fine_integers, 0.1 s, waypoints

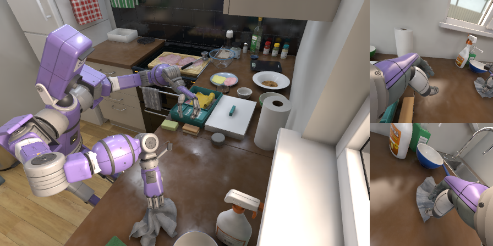R 581 -193 40, 0 -1 -100, 45 -89 1, 27, tips 15 26 125, 21 68 125, 4 68 125, -13 68 122. L 589 151 163, 6 -71 -71, -100 0 -9, 35, tips 15 -22 124, 21 -71 125, 4 -72 125, -12 -72 122. Base. Camera 815 -534 754, -25 71 -66, 96 29 -5
58095,-19284,3956,30507,7223,47,2682,1488,2596,12453,2056,6777,12537,420,6779,12529,-1254,6796,12164,58910,15098,16303,17557,-18185,8186,3498,1504,-2177,12448,2092,-7148,12528,397,-7204,12513,-1235,-7248,12195,0,0,0

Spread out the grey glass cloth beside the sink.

58005,-19324,2010,30606,6790,50,2687,1481,2559,12453,2057,6820,12540,420,6817,12530,-1256,6792,12167,58944,15141,16306,17556,-18183,8185,3520,1521,-2126,12443,2086,-7083,12522,401,-7235,12510,-1232,-7254,12191,-52,0,0
